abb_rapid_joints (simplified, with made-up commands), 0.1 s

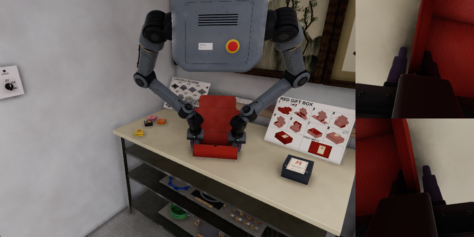R joints 43 30 -122 95 -11 -60 128, 269 -141 824, 36 -4 -93, -3 -100 3, 27. L joints 40 26 -115 92 -14 -61 123, 279 98 824, 36 2 -93, -1 -100 -2, 27. Torso joints 658. Base. Camera -976 5 1533, 91 14 -39, 15 -99 -2
T_ROB_R: MoveAbsJ [43.4,29.7,-121.7,94.7,-11.2,-59.9,128.0], v10, fine, tool0;
T_ROB_R: g_MoveTo 27.1;
T_ROB_L: MoveAbsJ [39.7,26.3,-114.9,91.6,-14.1,-60.6,123.4], v10, fine, tool0;
T_ROB_L: g_MoveTo 27.1;
Set_torso [658.3];
Set_base [0.0,0.0,0.0];

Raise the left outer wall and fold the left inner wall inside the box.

T_ROB_R: MoveAbsJ [44.7,30.5,-123.2,96.4,-8.9,-59.9,127.2], v80, fine, tool0;
T_ROB_L: MoveAbsJ [41.2,27.1,-116.9,93.7,-11.7,-60.6,122.7], v100, fine, tool0;
Set_base [-0.1,0.1,0.0];
